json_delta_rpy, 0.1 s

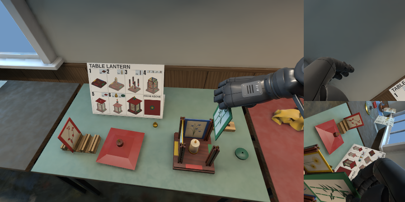R 383 -576 365, 47 -12 -88, 18 98 -4, 0, tips 16 42 123, 21 56 124, 4 54 120, -12 63 122, -28 65 109. L 549 63 585, 47 -17 -87, -81 30 -50, 96, tips 15 12 123, 21 -106 124, 4 -106 125, -13 -107 122, -28 -104 102. Base. Camera 101 -330 750, 66 -4 -75, -13 -99 -6

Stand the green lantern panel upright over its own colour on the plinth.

{"right": {"position": {"x": -0.1, "y": -0.3, "z": -3.4}}, "left": {"position": {"x": 0.0, "y": 0.3, "z": 0.0}}}
